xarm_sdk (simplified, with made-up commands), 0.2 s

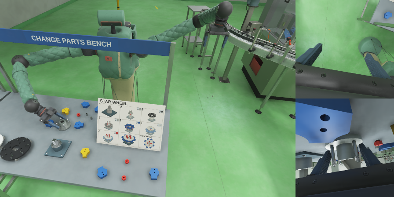R 741 -275 31, 9 77 -63, -99 11 0, 72. L 418 738 514, 0 0 -100, 0 -100 0, 110. Base. Camera 1503 353 970, -75 -2 -66, -5 100 3
right.set_servo_cartesian([740.8, -274.7, 31.3, -179.7, 50.7, -96.3])
right.set_gripper_position(560)
left.set_servo_cartesian([418.4, 737.9, 514.3, 179.9, 0.1, 0.0])
left.set_gripper_position(850)
base.move(0.0, 0.0, 0.0)

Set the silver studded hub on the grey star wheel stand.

right.set_servo_cartesian([741.2, -270.5, 32.5, -179.8, 40.4, -96.4])
left.set_servo_cartesian([418.4, 738.0, 514.3, 179.8, 0.1, 0.0])
